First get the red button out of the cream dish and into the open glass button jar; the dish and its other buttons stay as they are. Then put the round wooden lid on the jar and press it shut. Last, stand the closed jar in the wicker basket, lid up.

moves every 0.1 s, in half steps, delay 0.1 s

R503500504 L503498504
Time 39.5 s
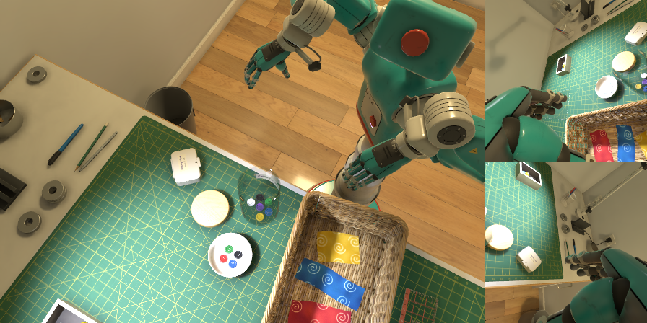C565 R503672374500600500403500474063t510492581i514569582m503570583r492570580l481569568e527657428 L544662319500600500597500526063t510508581i514431582m503430583r492430580l481431568e603658312

R503506504e494512497 L503506504
R500520502e487534494 L500520502e498518500
R500534502e483550492 L500534502e498532502
R500542502e485556492 L501542504e498540500
R503540504e487554494 L503538504e498540500
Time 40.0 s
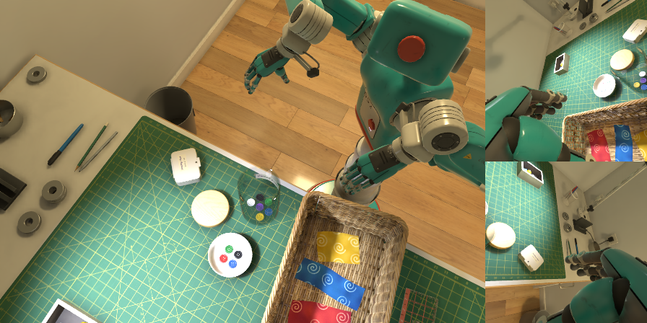C565 R503679374500600500403500474063t510492581i514569582m503570583r492570580l481569568e524666427 L543669319500600501597500526063t510508581i514431582m503430583r492430580l481431568e603664312

R505528505e491542493 L504526503e496530503
Re495522495
hold
L503500504
hold
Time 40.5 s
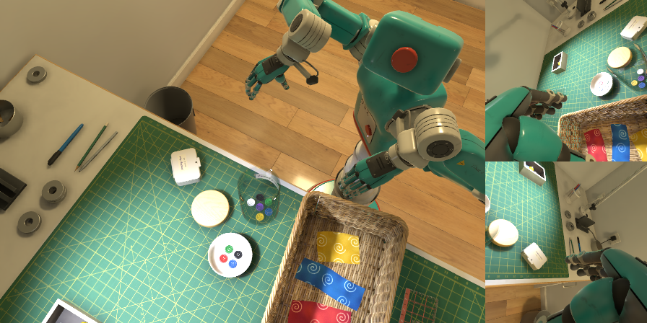C565 R503682374500600500403500474063t510492581i514569582m503570583r492570580l481569568e523672426 L544673320500600500597500526063t510508581i514431582m503430583r492430580l481431568e603669313

hold
hold
Li499500500m500506500r500502500
Li498500499m500520496r500516500l501507503
Lt500500499i497500499m501534483r501536489l503526503
Lt500501498i497500498m501532469r501538473l505540489
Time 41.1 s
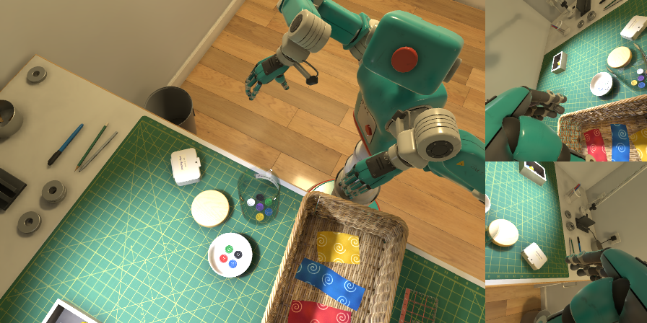C565 R503682374500600500403500474063t510492581i514569582m503570583r492570580l481569568e523672426 L544673320500600501597500526055t510507581i512432583m504453577r492449579l483442571e603669313

Li499497497m500519473r501524465l504533471
Lt500500499i499498498m500506486l503515471
Lm501501495l500502483
Li499500500
Lm500500498l500499498
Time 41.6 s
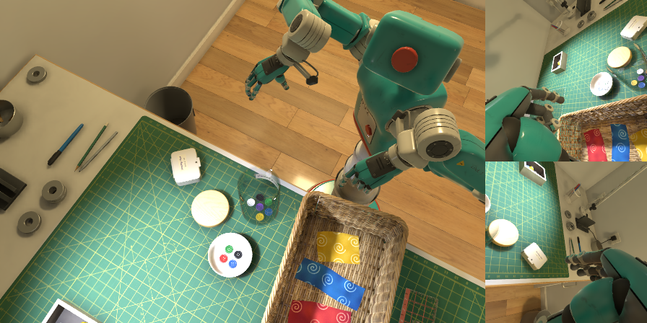C565 R503682374500600500403500474063t510492581i514569582m503570583r492570580l481569568e523672426 L544673320500600501597500526047t510507580i510430580m504471550r493473544l486475541e603669313

L504500499l500500499
L505500493504496503500l500500499
L506502483509492505500
L506504473513490508500e509514493
L507508465517488510500e513520490
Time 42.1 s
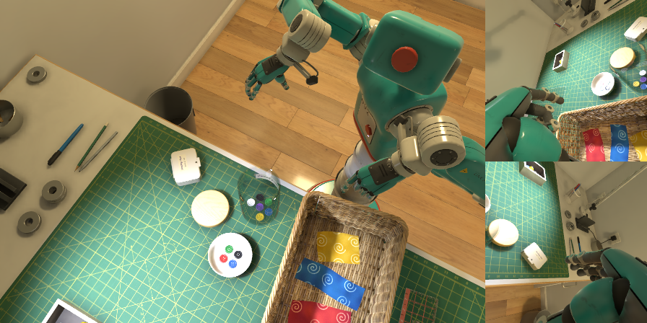C565 R503682374500600500403500474063t510492581i514569582m503570583r492570580l481569568e523672426 L544674315495600508595502532047t510507580i510431580m504471549r493473544l486474539e604671311

L509512458520486511500e512528484
L507518451524486513500e509534481
L505526447528486512500e509540479
L499534448530486512500e503546475
L493544448534486512500e497552474
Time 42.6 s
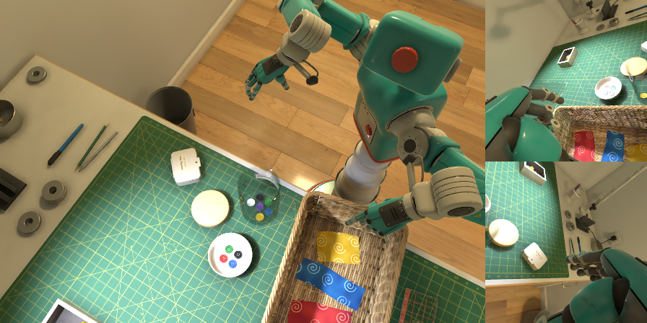C565 R503682374500600500403500474063t510492581i514569582m503570583r492570580l481569568e523672426 L545680302483594529590503543047t510507580i510431580m504471549r493473544l486474539e607682306

L486552454536488511500e493556475
L475560461534492510500e482556474
L462564473533496506500e468554474
L450568487531500502500e458552475
L437568500526504499500e449546479
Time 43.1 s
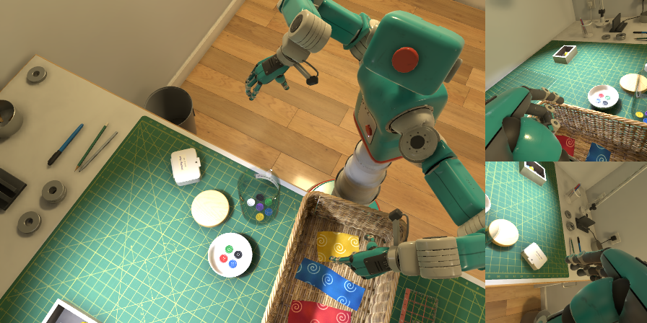C565 R503682374500600500403500474063t510492581i514569582m503570583r492570580l481569568e523672427 L535696293475579556588494548047t510507580i510431580m504471549r493473544l486474539e602697299

L427564516522508495500e437540484
Re499500496 L423558531515510494500e432528487
L421550541507512493500e428516494
Re500496498 L422538549499514490500e425502498
Re502498498 L426534552490514489500e426490504
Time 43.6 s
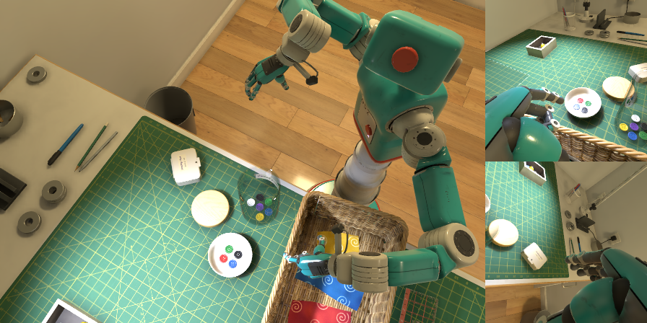C565 R503682374500600500403500474063t510492581i514569582m503570583r492570580l481569568e523671427 L514711301486573567591483537047t510507580i510431580m504471549r493473544l486474539e584702296

Re503500496 L434524551483512490500e431480509
Re497508492 L442518546476510489500e435470515
L451512539470508490500e438464518
L459504528469506492500e446458521
L466496517465504495500e455456524
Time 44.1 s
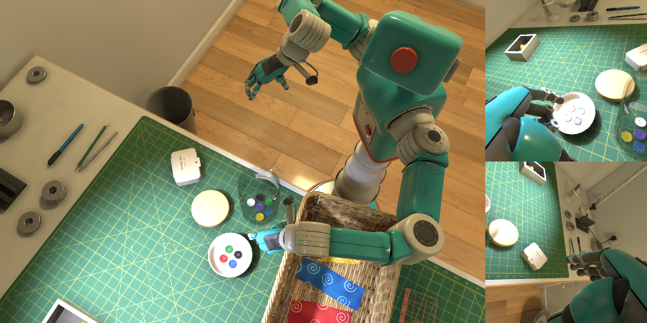C565 R503682374500600500403500474063t510492581i514569582m503570583r492570580l481569568e522671427 L498715311500587549593482533047t510507580i510431580m504471549r493473544l486474539e569694300

L473490506463500497500e465452527
L480484499463498497500e471454528
L487480490464496499500e479456527
L490478485468494500500e485460526
L494476485472494502500e487466524
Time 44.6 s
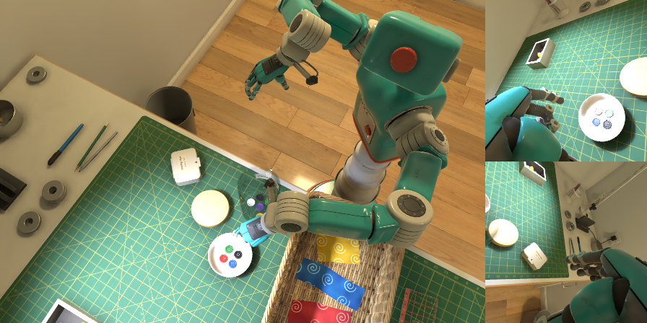C565 R503682374500600500403500474063t510492581i514569582m503570583r492570580l481569568e523672426 L493712308501598518592492539047t510507580i510431580m504471549r493473544l486474539e563682307

L498476486476494501500e491474519
L500478488480496501500e492482515
L501484492484496502500e494486513
L501490496492498501500
hold
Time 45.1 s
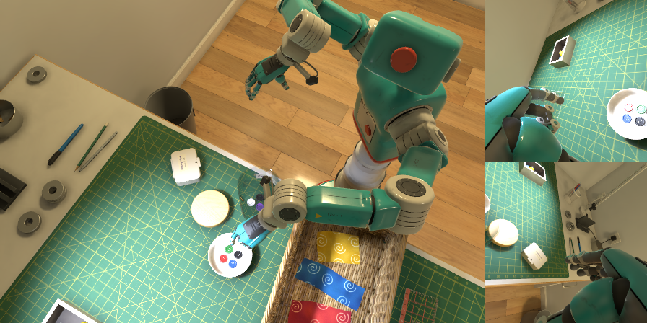C565 R503682374500600500403500474063t510492581i514569582m503570583r492570580l481569568e523672426 L492707304499600502590500544047t510507580i510431580m504471549r493473544l486474539e563676310

hold
hold
hold
hold
L507498507
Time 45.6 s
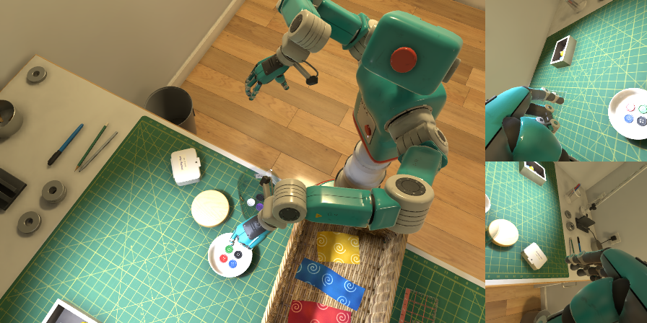C565 R503682374500600500403500474063t510492581i514569582m503570583r492570580l481569568e523672426 L492707304499600502590500543047t510507580i510431580m504471549r493473544l486474539e563677310

hold
L505498505498500500500
hold
hold
L501502504
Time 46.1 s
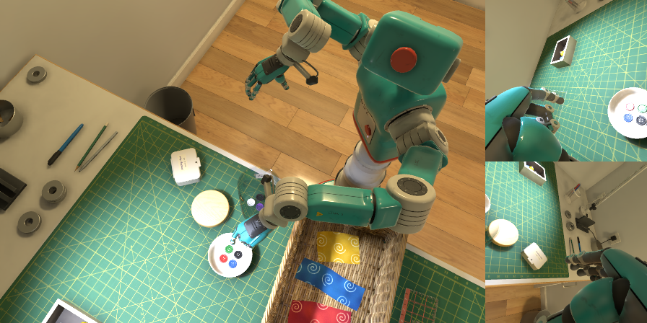C565 R503682374500600500403500474063t510492581i514569582m503570583r492570580l481569568e523672426 L492707305499600501590500543047t510507580i510431580m504471549r493473544l486474539e563676310

L494516503t500494497i500509494
L486534502t500489492i500512492e478524499
L476552501t500490493i500510493e467540496
L470562502t500491495i501509497
L470566502t500488499i501512500
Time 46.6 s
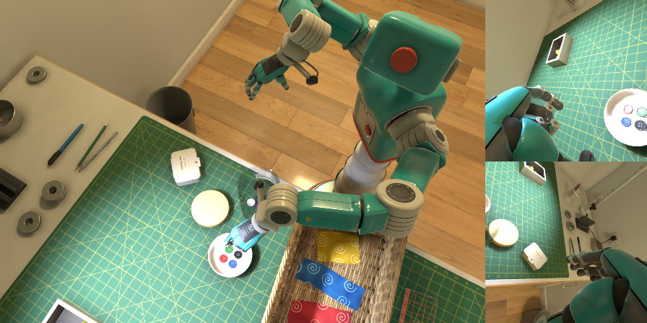C565 R503682374500600500403500474063t510492581i514569582m503570583r492570580l481569568e523672426 L486717304500600502590500543027t510495573i510445573m504471549r493473544l486474539e558683309

L470568502t501487499i501512500
L468568502t501490500i500505500
L470568502i501504500
L474564503t500499500
L482560504
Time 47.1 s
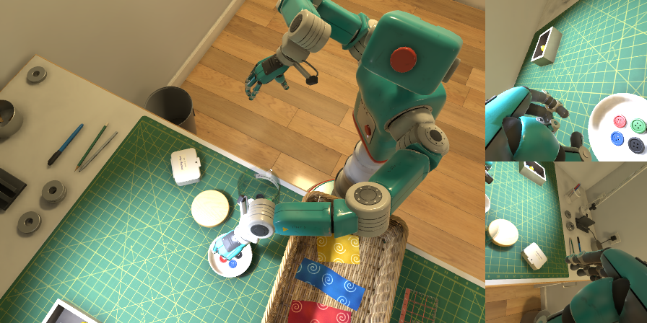C565 R503682374500600500403500474063t510492581i514569582m503570583r492570580l481569568e523672426 L477736304499600502590500543008t511482572i512456573m504471549r493473544l486474539e548693313

L488558504t500499500
L492554503t500499499i500504498r500500499
L497548504t501491496i502511495m500500498r500500498l500500499
L499540504t500497499i500503499m501500500r500500499l501500500
L501522504t500501501i499496502m500500501r500500501
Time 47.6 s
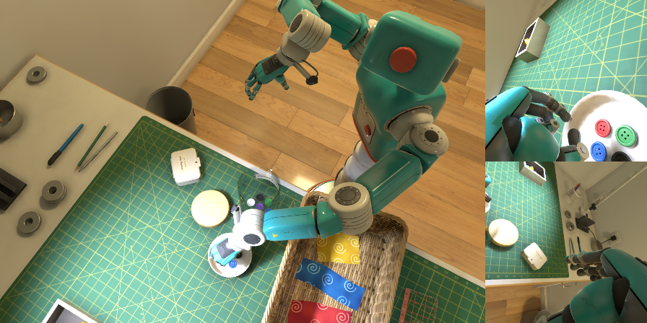C565 R503682374500600500403500474063t510492581i514569582m503570583r492570580l481569568e523672426 L474750304499600502590500543000t511477570i513464570m504471548r493473543l486474539e544702317

Lr500500501
L507498505
hold
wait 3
L506496503
hold
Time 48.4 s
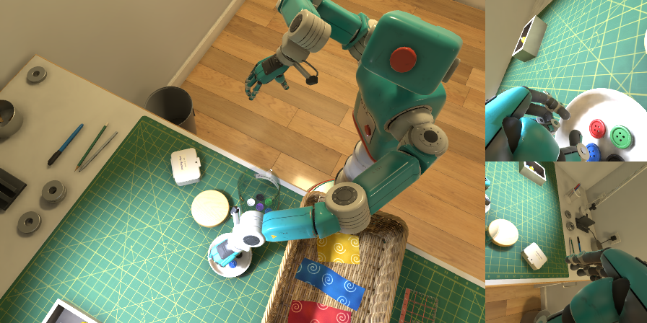C565 R503682374500600500403500474063t510492581i514569582m503570583r492570580l481569568e523672426 L474751304499600502590500543006t511481572i512458573m504471549r493473544l486474539e543703317

L507496505
hold
hold
hold
L509520505500498500500
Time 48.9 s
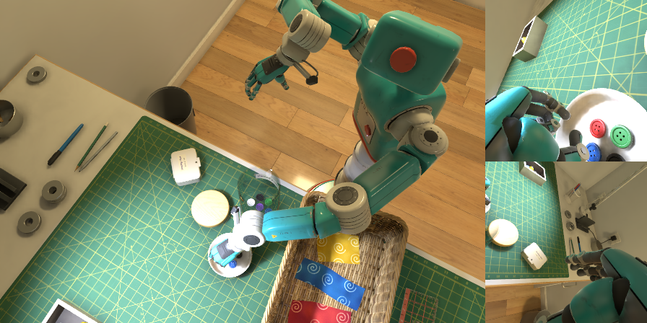C565 R503682374500600500403500474063t510492581i514569582m503570583r492570580l481569568e523672426 L474751304499600502590500543006t511481572i512458573m504471549r493473544l486474539e544702317

L509540507498496498500
L507538505
L507530505498498500500
L507524505
L504518503
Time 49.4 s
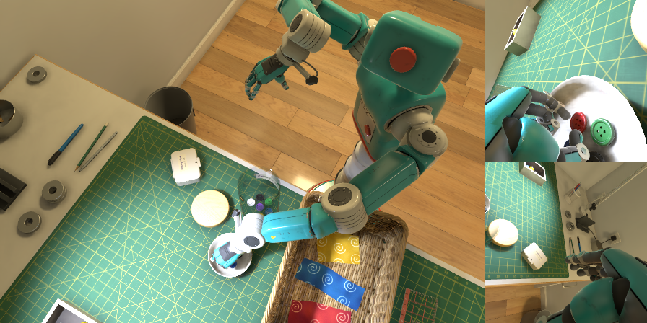C565 R503682374500600500403500474063t510492581i514569582m503570583r492570580l481569568e523672426 L475761305500600500589500545006t511481572i512458573m504471549r493473544l486474539e542708318

L504510503
hold
hold
hold
L509500505
L511500507
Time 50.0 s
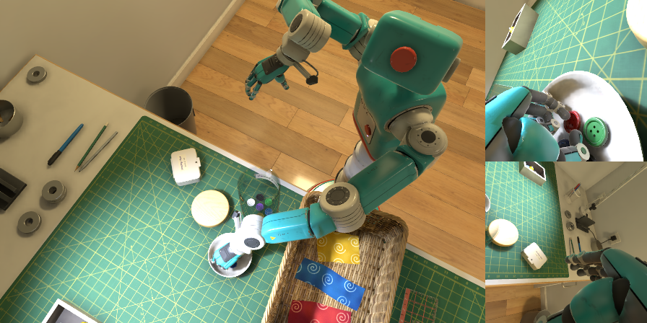C565 R503682374500600500403500474063t510492581i514569582m503570583r492570580l481569568e523672426 L474762305500600500589500545006t511481572i512458572m504471549r493473544l486474539e542709319

L513500506i499499501
L515500506
L517500506
Li499499502
L509498505
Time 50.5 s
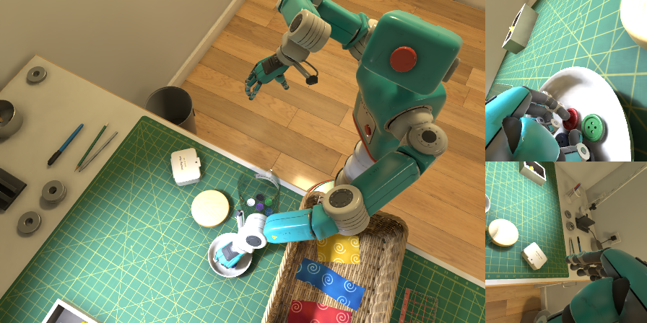C565 R503682374500600500403500474063t510492581i514569582m503570583r492570580l481569568e523672426 L477762305499600500589500545006t511480572i511458572m504471549r493473544l486474539e544707317

L504490503
L502484502
L503486504
Li500501499
L506496503
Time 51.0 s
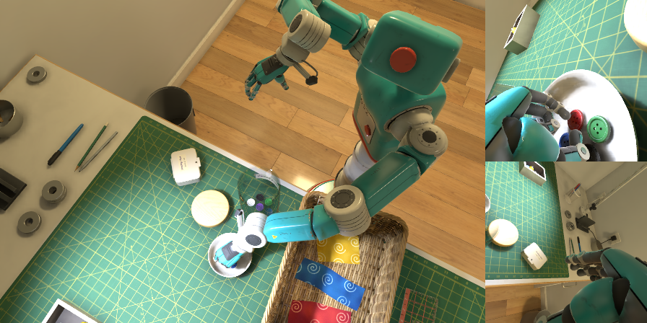C565 R503682374500600500403500474063t510492581i514569582m503570583r492570580l481569568e523672426 L476760305500600500589500545007t511480572i511457574m504471549r493473544l486474539e544706317

hold
L504498503500502500500t500505500i500495499
L500500502500510500500
L498500498500516500500
L500500500498512500500
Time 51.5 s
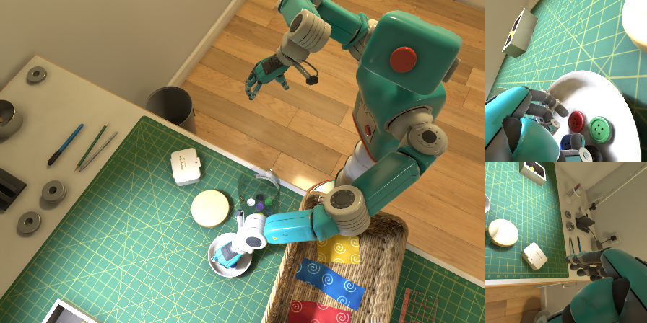C565 R503682374500600500403500474063t510492581i514569582m503570583r492570580l481569568e523672426 L475760305500600501592500539013t511485572i511453573m504471549r493473544l486474539e543708317

L503502504
L505504505500502500500
L507506505
L506506503
L506506503
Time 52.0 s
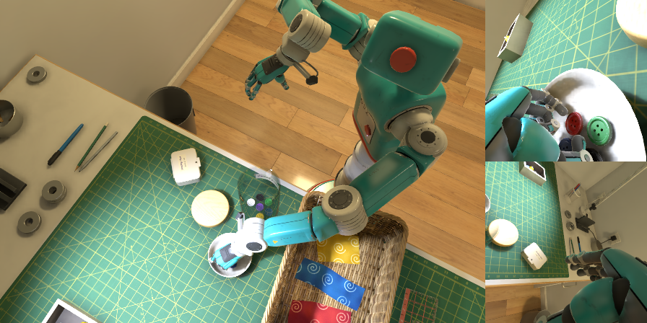C565 R503682374500600500403500474063t510492581i514569582m503570583r492570580l481569568e523672426 L475762304500600500593500537014t511486572i511452572m504471549r493473544l486474539e543710318

hold
R502500502 Li499500500
hold
Lt500501501
hold
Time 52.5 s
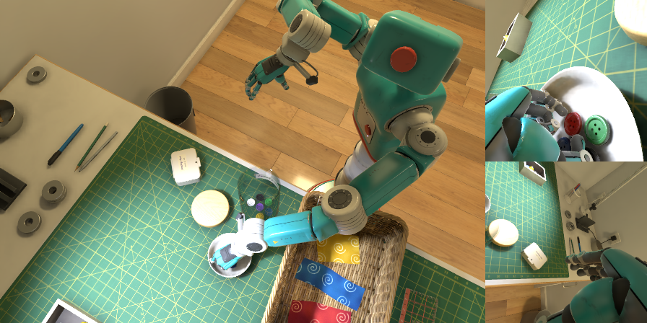C565 R503682374500600500403500474063t510492581i514569582m503570583r492570580l481569568e523672426 L475762305500600500593500537014t511485571i511452573m504471549r493473544l486474539e543710318

hold
Lt500495501i500505500
hold
hold
L506500503t500501500i500501500
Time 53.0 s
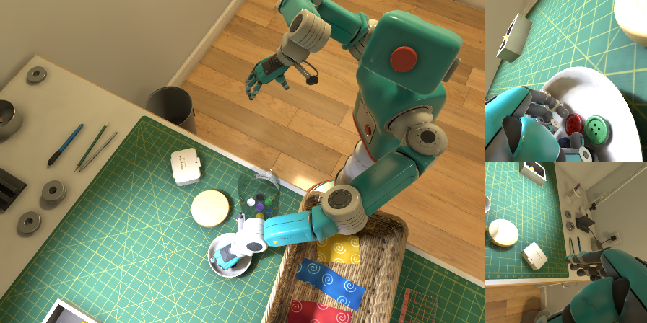C565 R503682374500600500403500474063t510492581i514569582m503570583r492570580l481569568e523672426 L475762305500600500593500537010t511483572i511455573m504471549r493473544l486474539e543710318

Lt500497498i501505498m500500499r500500499l500500499
L504500503t500496498m500500498r500500498l500500498
Lt501495499i501506498
Lt501495499m500500498r500500498
Lm500500498r500500498l500500498
hold
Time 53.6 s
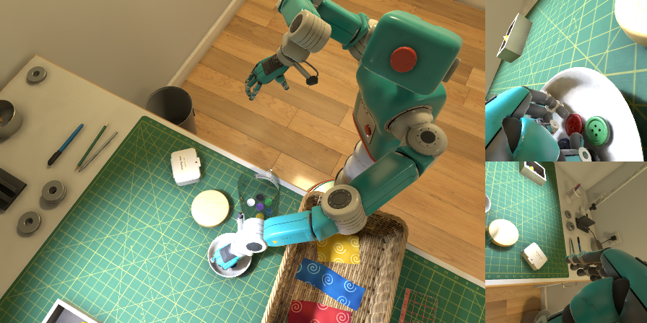C565 R503682374500600500403500474063t510492581i514569582m503570583r492570580l481569568e523672426 L475762305500600500593500537010t511483572i511456572m504471546r493474540l486474536e543710318

Lm500500498r500500498
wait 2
L506496503m500500498r500499499l500499499
L506492503
L506486503i501504499
L507482505t500497499i500502499
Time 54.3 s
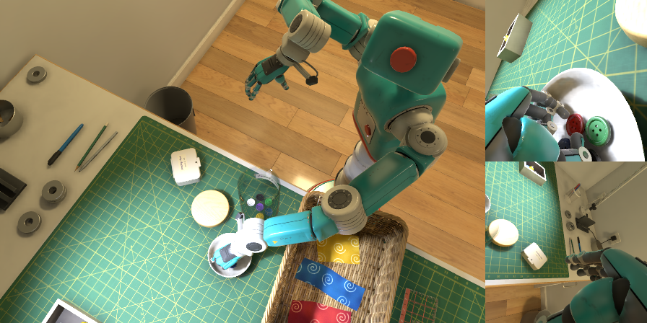C565 R503682374501600500403500474063t510492581i514569582m503570583r492570580l481569568e523672426 L475762304500600500593500537010t511483572i511456573m504471543r493473538l486474535e543709318

L507478505m500500501r500500501l500500501
L507478505m500500502
L507472505t501496499i501503499
L506468503
L504460503
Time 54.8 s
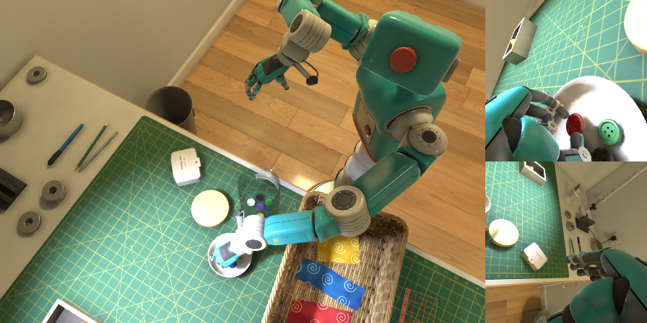C565 R503682374500600500403500474063t510492581i514569582m503570583r492570580l481569568e523672426 L475756305500600500593500537009t511483572i511456573m504471544r493473539l485473536e544705316

L505452505
L505444505
Re498504498 L505440505e500470502
L504438503e499470506
L504438503
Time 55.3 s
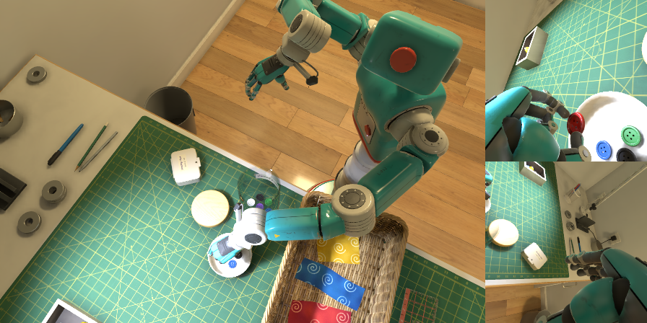C565 R503682374500600500403500474063t510492581i514569582m503570583r492570580l481569568e523672426 L475742305500600500593500537009t511483572i512456573m504471545r493473539l485473536e546697315

L507438505
L507438507
L510438511
L515440518
L520446528502500502500
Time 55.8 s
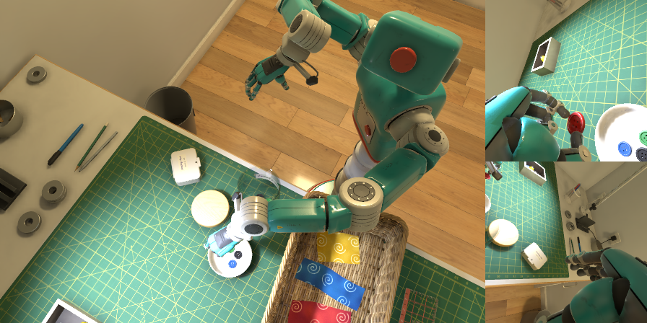C565 R503682374500600500403500474063t510492581i514569582m503570583r492570580l481569568e523672426 L476725306500600500593500537009t511482572i512456573m504471545r493473539l485473536e548690315

L525454535504498501500
L530466542504498501500
L535476548504498503500e523474491
L535486552506496503500e521476493
L536494554506496501500
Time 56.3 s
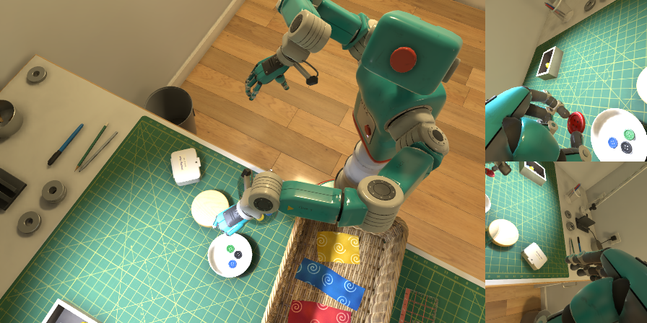C565 R503682374500600500403500474063t510492581i514569582m503570583r492570580l481569568e523672426 L483716316498600504592501539009t511482572i512456573m504471545r493473539l485473536e555682312

L536498554506498501500
L536498554506498503500
L536498554506498503500
L536498554506498501500
L535502550504498501500
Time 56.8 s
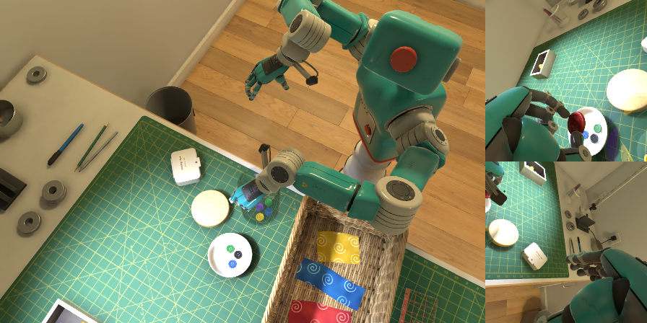C565 R503682374500600500403500474063t510492581i514569582m503570583r492570580l481569568e522672426 L492715330495599510591500541009t511482572i512456573m504471545r493473539l485473536e559679310

L532506544504498501500
L523516533504500501500
L515528524e494502503
L510536513e492506503
L505536505
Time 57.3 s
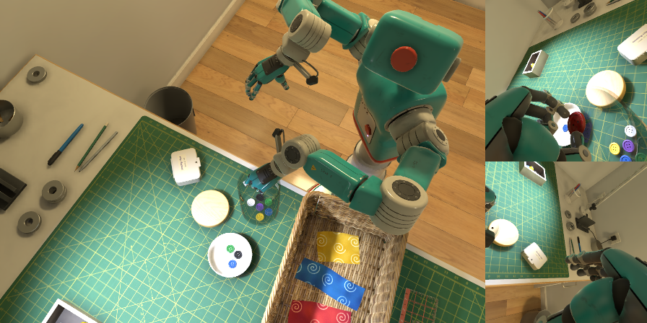C565 R503682374500600500403500474063t510492581i514569582m503570583r492570580l481569568e522672426 L498720339494599513591500542009t511482572i512456573m504471545r493473539l485473536e560679310

L502532502
L502526502
L502514502
hold
hold
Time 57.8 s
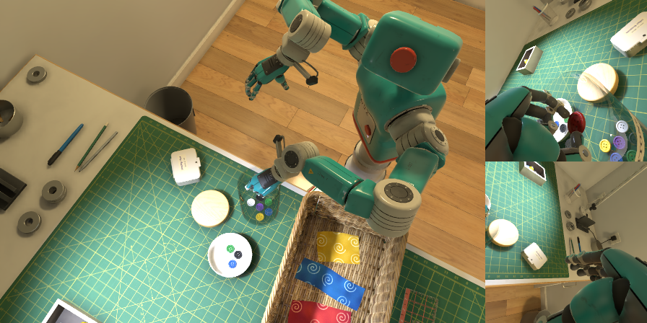C565 R503682374500600500403500474063t510492581i514569582m503570583r492570580l481569568e523672426 L498727339494599513591500542009t511482572i512456573m504471545r493473539l485473536e559681310

hold
hold
hold
L500500502500498500500
L498500500
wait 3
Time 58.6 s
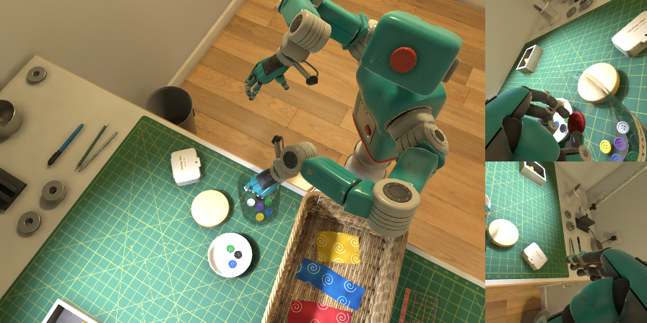C565 R503682374500600500403500474063t510492581i514569582m503570583r492570580l481569568e523672426 L497727339494599513591500542009t511482572i512456573m504471545r493473539l485473536e558681310

Lt500498499i500502499
Lt500499500i500501500
Lt500502500i500498500
Lt500504500i500496500
Lt499505500i499494500
Lt499504500m500500502r500500501l500500501
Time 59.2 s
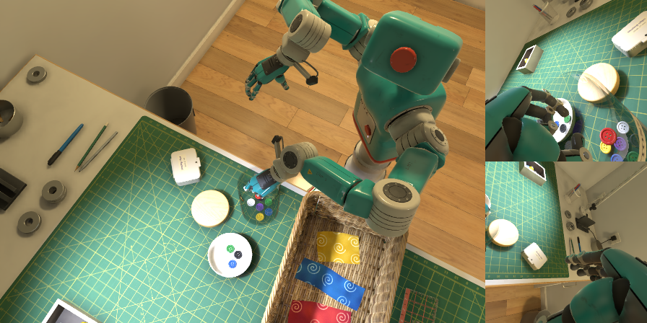C565 R503682374500600500403500474063t510492581i514569582m503570583r492570580l481569568e523672426 L497727339494599513591500542014t511486572i511452573m504471545r493473539l485473536e558681310

Lm500500503l500500502
Lm500500503r500500501
Lm500500502r500500501
Lr500500501l500500501
Lm500500501r500500501
Lr500501503l501501502
Ll501501501
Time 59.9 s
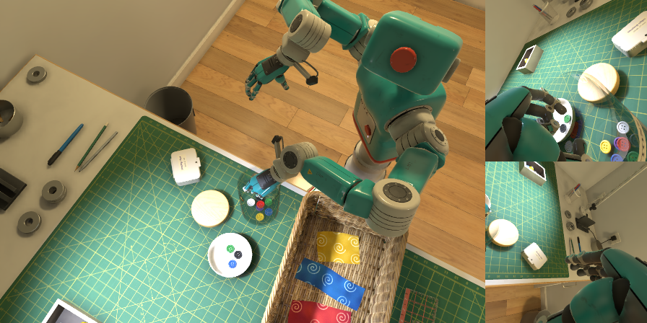C565 R503682374500600500403500474063t510492581i514569582m503570583r492570580l481569568e523672426 L497727339494599513591500542018t510488572i511450573m504471549r494473542l485474539e558681310

hold
Ri499500500m500492501r500496501l500499500
Ri497500500m500471492r500478499l501488504
Ri497500500m501462476r501460483l503468500
Ri497500500m502471470r502465468l505460483
Rm501488478r501482467l503473470
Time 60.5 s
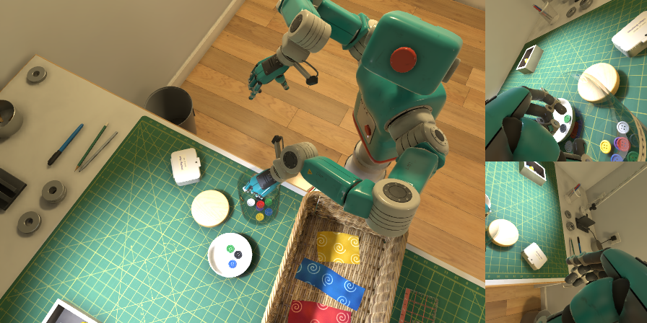C565 R503682374500600500403500474050t510492581i511569582m503535567r492536571l483544571e523672426 L497727339494599513591500542018t510488572i511450573m504471549r494474544l486474539e558681310

Rr501496480l502490474
Rm500499496
Rm500500497
R496508503496498499500t500507501i500490501l500500498 L504490501
R484528502490496497500e491514521 L502474502
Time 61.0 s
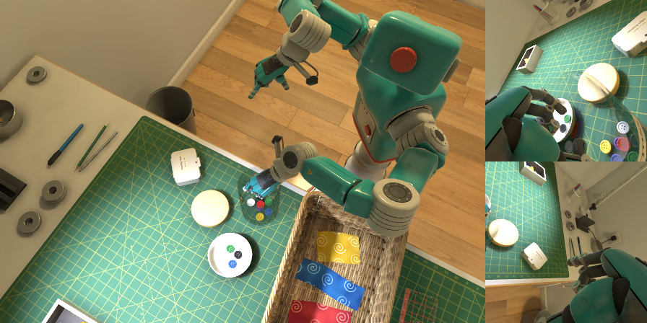C565 R503683374501600500403500474046t510492581i510569582m504529550r494527544l486525541e522672427 L497727339494599513591500542018t510488572i511450573m504471549r494474544l486474539e558681310

R470550500483492496500t500506500i500495500e484528532 L500458500
R460568499477490495500t500504500 L500446500
R451580498471488494500t500511500i501490500m500500499r500500499l500500499 L499444492502498502500
R447588493469486492500t500502500i500499500r499500500l500501500 L492450483504496503500
R448590487469486492500r499500500l501500500 L489460475507492505500
